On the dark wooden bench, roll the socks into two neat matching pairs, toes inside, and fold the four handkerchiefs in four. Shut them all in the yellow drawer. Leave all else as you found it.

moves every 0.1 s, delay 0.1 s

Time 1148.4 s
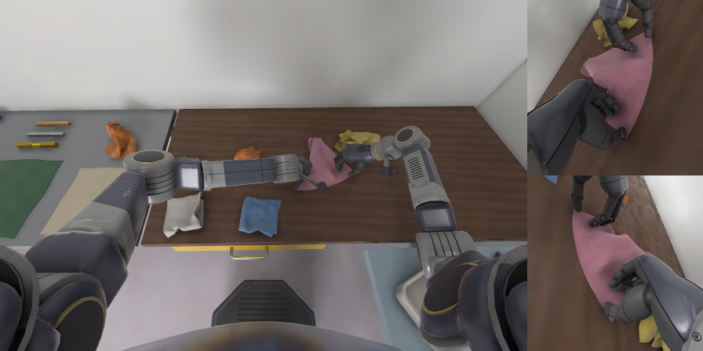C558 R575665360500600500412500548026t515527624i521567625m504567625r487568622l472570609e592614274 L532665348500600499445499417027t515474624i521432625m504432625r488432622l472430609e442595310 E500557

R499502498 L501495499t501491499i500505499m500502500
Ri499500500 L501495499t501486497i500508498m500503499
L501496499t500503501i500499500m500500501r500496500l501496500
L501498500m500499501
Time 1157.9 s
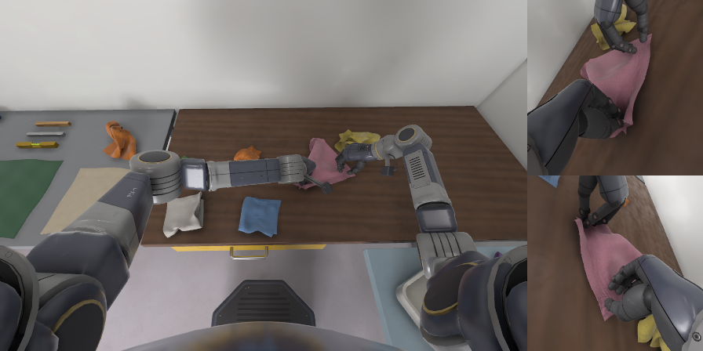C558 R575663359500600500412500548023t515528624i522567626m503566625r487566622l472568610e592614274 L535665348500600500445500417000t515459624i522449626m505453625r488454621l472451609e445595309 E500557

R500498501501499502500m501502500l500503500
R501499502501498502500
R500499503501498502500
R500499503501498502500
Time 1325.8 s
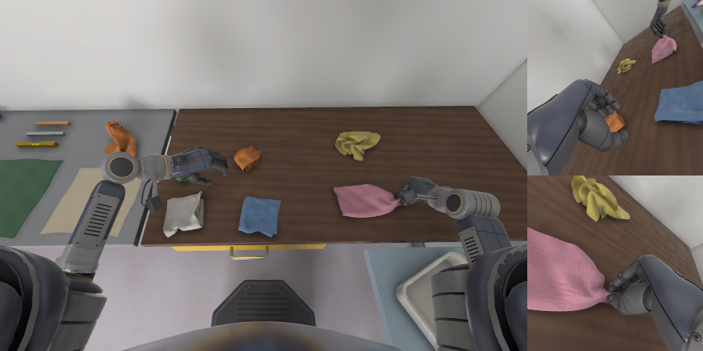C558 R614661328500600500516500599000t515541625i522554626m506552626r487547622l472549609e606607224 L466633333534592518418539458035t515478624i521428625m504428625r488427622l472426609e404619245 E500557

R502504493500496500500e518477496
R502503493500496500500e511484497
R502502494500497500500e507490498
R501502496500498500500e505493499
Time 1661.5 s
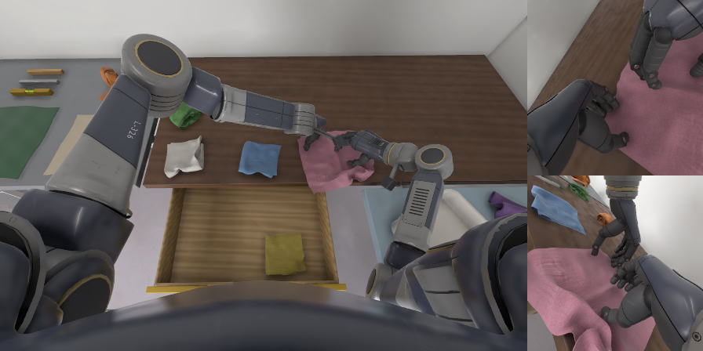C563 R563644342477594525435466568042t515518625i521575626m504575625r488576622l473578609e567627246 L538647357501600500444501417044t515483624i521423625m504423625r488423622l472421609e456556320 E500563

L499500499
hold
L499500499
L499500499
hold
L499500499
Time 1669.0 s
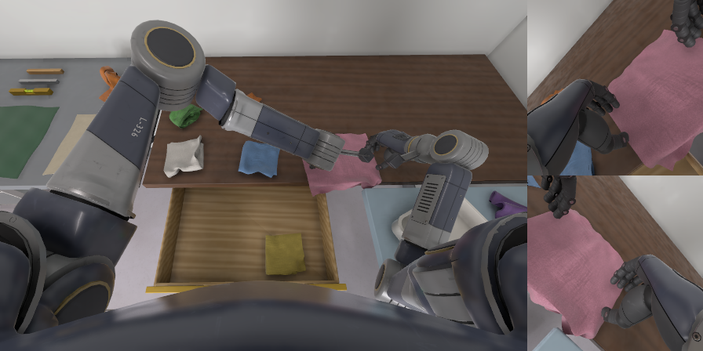C563 R583641337500600501473499596042t515518625i521575626m504575625r488576622l473578609e570626248 L536641337500600500485500401044t515483624i521424625m504423625r488423622l472421609e464551319 E500563

R499505500 L499504497
L499501498
hold
hold
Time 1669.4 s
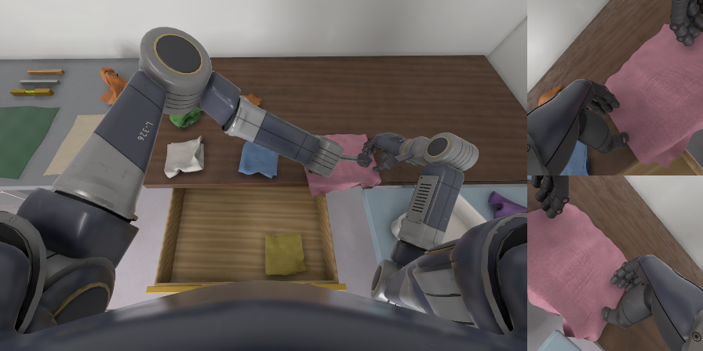C563 R583644337500600500474500597042t515518625i521575626m504575625r488576622l473578609e569626248 L536644336500600500486500401044t515483624i521424625m504423625r488423622l472421609e465553319 E500563

R499501500 L499501499
R498503500 L500503499
R498505499 L500505500
R498506499 L500506500
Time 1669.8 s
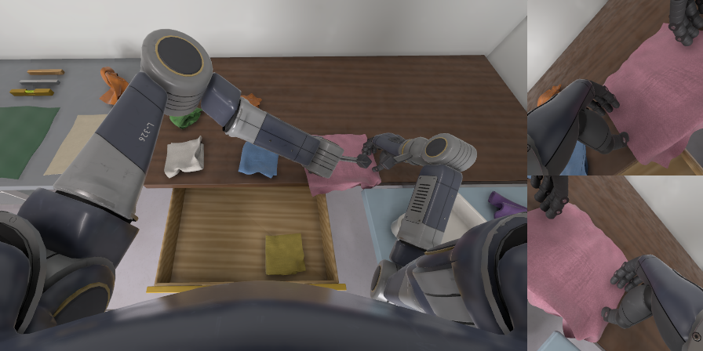C563 R583645337500600500474500597042t515518625i521575626m504575625r488576622l473578609e569627248 L536645336500600500486500401044t515483624i521424625m504423625r488423622l472421609e465554319 E500563

R499506499 L500506499
R499504500 L499504499
R499501500500501499500
L499500499
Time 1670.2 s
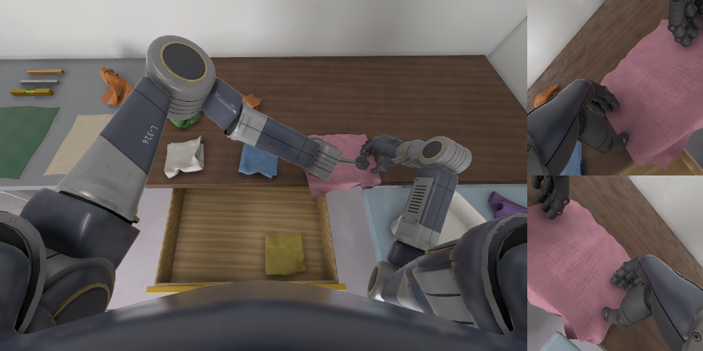C563 R583647337500600500475500597042t515518625i521575626m504575625r488576622l473578609e567627247 L536647336500600500486500401044t515483624i521424625m504423625r488423622l472421609e466555319 E500563

hold
hold
hold
R499501499 L499501499
R499502499
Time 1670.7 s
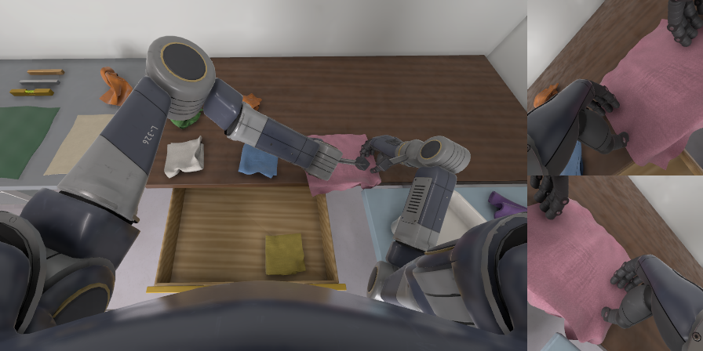C563 R582647337501600500475500597042t515518625i521575626m504575625r488576622l473578609e567627247 L536648336500600500486500401044t515483624i521424625m504423625r488423622l472421609e466556319 E500563

R499502499 L499501499
hold
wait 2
Rt500505500i500495500m500495500r500495500l500496500 Lt500496500i500505500m500505500r500505500l500505500
R499502499 L499501500
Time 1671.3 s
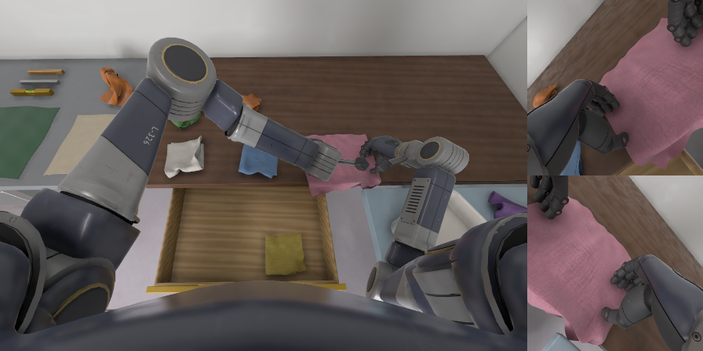C563 R583648338501600500475500597042t515518625i521575626m504575625r488576622l473578609e567627247 L536648336500600500486500401044t515483624i521424625m504423625r488423622l472421609e466556319 E500563

Rt500505500i500494500m500495500r500495500l500496500 L499503500t500496500i500505500m500505500r500505500l500505500
Rt500505500i500494500m500495500r500495500l500496500 Lt500497500i500505500m500504500r500505500l500505500
R500503499t500505500i500494500m500495500r500495500l500495500 L499503498t500496500m500504500r500505500l500505500
Rt501505500i500494500m500495500r500495500l500495500 L499504498i500505500m500504500r500505500l500505500
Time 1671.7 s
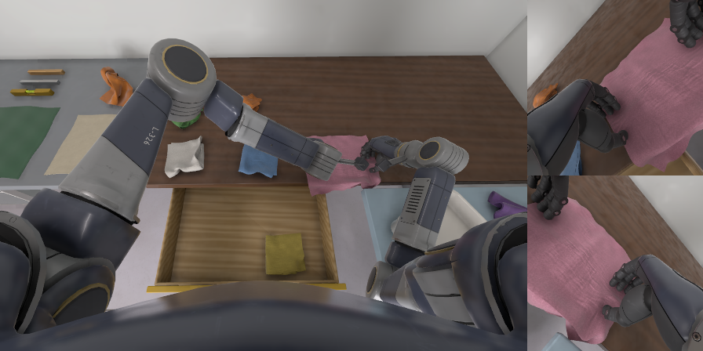C563 R583648338501600500475500597030t514523625i521568626m504568625r488568622l472572609e567627248 L536648337500600501486501401034t515479624i521430625m504430625r488430622l472428609e466556319 E500563

Rt500506500i500494500m500495500r500495500l500495500 Lt500496500i500505500m500504500r500505500l500505500
R499504500t500506500i500494500m500495500r500495500l500495500 L499504499t501496500i500505500m500504500r500505500l500505500
Rt500507499i500493499m500495500r500495500l500495500 Lt501495500i500505500m500504500r500505500l500505500
Rt500507499i500493499m500495500r500495500l500494500 L499503499t501495500i500505500m500504500r500505500l500505500
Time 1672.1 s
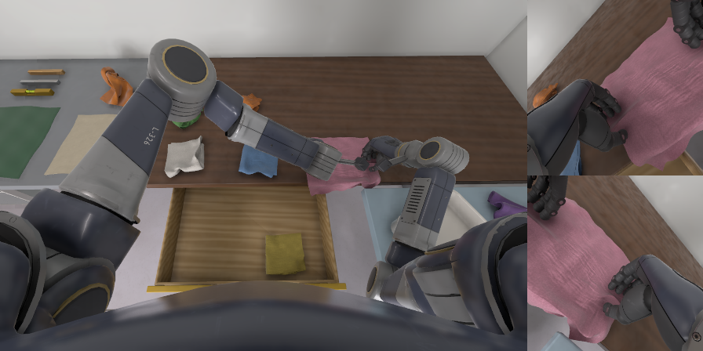C563 R583648338501600500475500597020t514526625i521561626m504562625r488562622l472566609e567627248 L537648337500600500486501401027t514478624i521435625m504435625r488437622l472435609e466556319 E500563

R499503500t501507500i500494500m500495500r500495500l500494500 Lt501494500i500505500m500504500r500505500l500505500
Ri500496500m500495500r500494500l500494500 Lt500494500i500505500m500504500r500505500l500505500
Rt501506500i500495500m500495500r500494500l500494500 Lt500494500i500505500m500504500r500505500l500505500
Rt501507500i500494500m500495500r500494500l500494500 Lt500493500i500506500m500505500r500505500l500505500
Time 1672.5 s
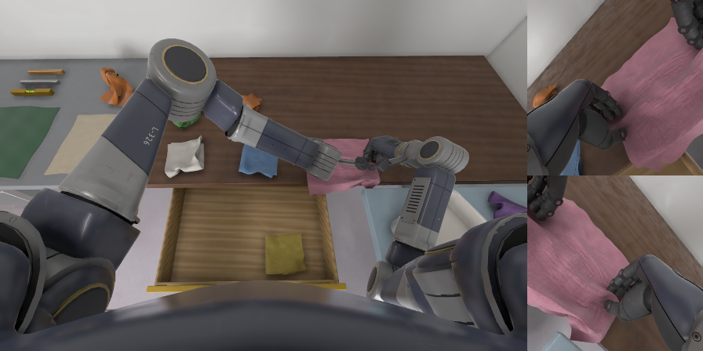C563 R583648338501600500475501597008t514532625i521554625m504555625r488555622l472558609e567627248 L537648336500600500486500401018t514474625i521441626m504440625r488443622l472441609e466556319 E500563

Rt501508499i500495499m500495500r500494500l500494500 Lt501492500i500506500m500505500r500506500l500505500
Ri500495499m500495500r500495500l501494500 L499503500t501492499i500506499m500505500r500506500l500506500
Rt501504499i500498500 Lt501491499i500506499m500505500r500506500l500506500
Rt502520493i499491496m500496497 L499502501t501491499i500505499m500505500
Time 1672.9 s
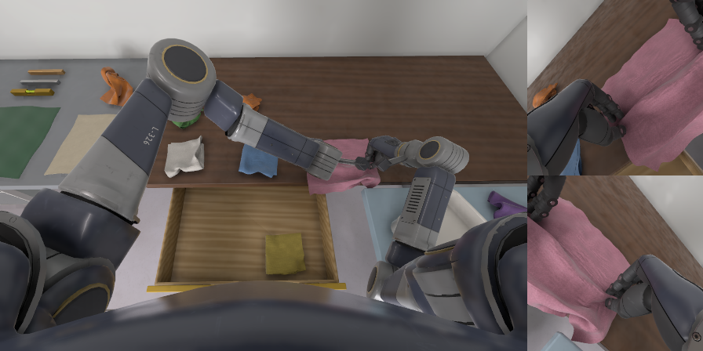C563 R583648338501600500475500597000t514534625i522549625m504550626r487548622l472551610e567627248 L537648336500600500486500401006t515469625i521448625m504446625r487450622l472448610e466556319 E500563

Rt504534485i497483492m501493495 Lt500492499i500504499m500505500
Rt506545476i497477488m501489493 L499502500t500492500m500505500
Rm501489494 Lt500491499
Rt507541477i496479489 Lt502481494i499507498m500505498
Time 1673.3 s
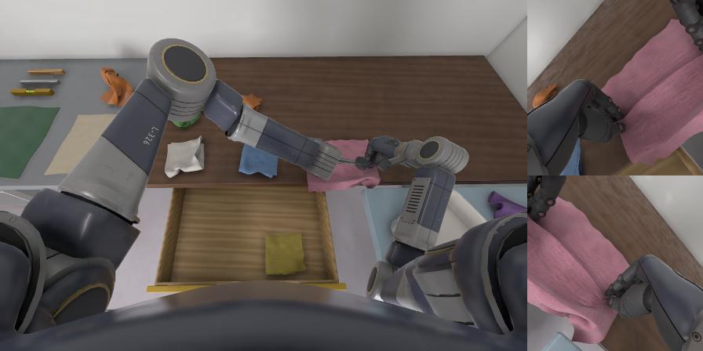C563 R583648338501600500475500597000t513538625i522547625m506550625r488547622l473549610e567627248 L537648336500600500486500401000t515465626i521451625m504451626r487453622l472451609e466556319 E500563

R499503499 Lt504466485i498516493m501509495
Lt506457475i497523488m501512492
Lm501512493
hold
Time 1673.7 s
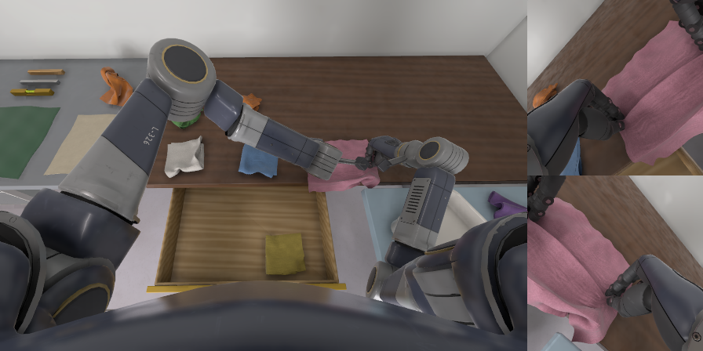C563 R583648338501600500475500597000t513538625i522547625m507550625r488547622l473549610e567627248 L537648336500600500486500401000t515462625i521451625m505452625r487453622l472451609e466556319 E500563

R499504499
Lt506457476
R499503499
L499503499
hold
R499504499 Li497524488
hold
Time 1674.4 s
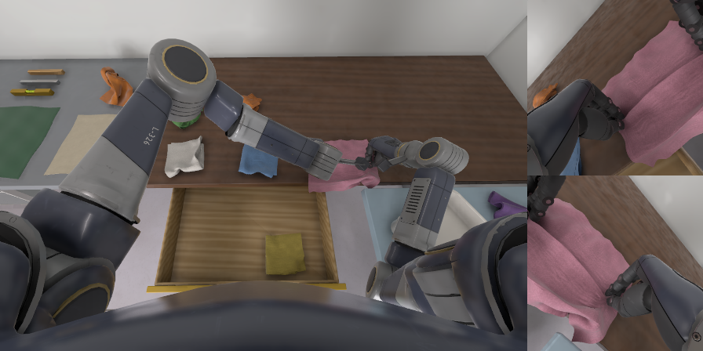C563 R583648338501600500475500597000t513538624i522547625m507550625r488547622l473549610e567627248 L537648336500600500486500401000t515462625i521451625m504453625r487453622l472451609e466556319 E500563

hold
hold
R499503499 L498502499
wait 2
R499504499 L499503499
hold
R499503499
hold
R499504499
L498502499
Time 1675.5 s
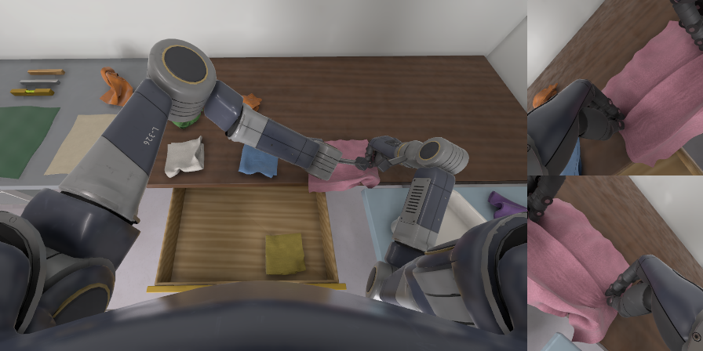C563 R583648338501600500475500597000t513538624i522547625m507550625r488547622l473549610e567627248 L537648336500600500486500401000t515462625i521451625m504453625r487453622l472451609e466556319 E500563

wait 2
R499501499 L499500499
R499498500 L499497499
R499494500500499501500 L499492500
R498489499 L499488500
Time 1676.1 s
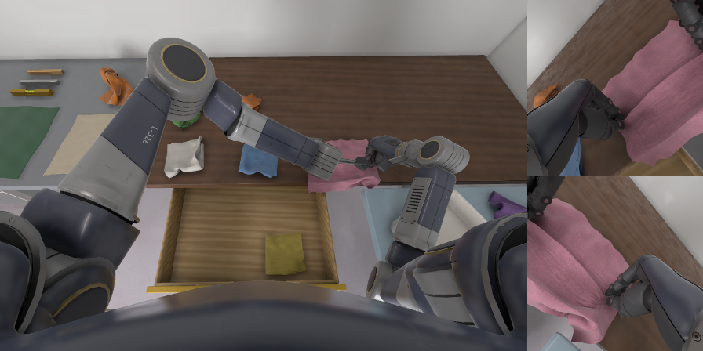C563 R583647338500600500474500597000t513538624i522547625m507550625r488547622l473549610e568627248 L536647336500600500486500401000t514462625i521451625m504453625r487453622l472451609e465555319 E500563

R499486499 L499487500500500500500
R499486500 L499486500
R499486500500500501500 L499486500
R499487500 L499488500e499491500
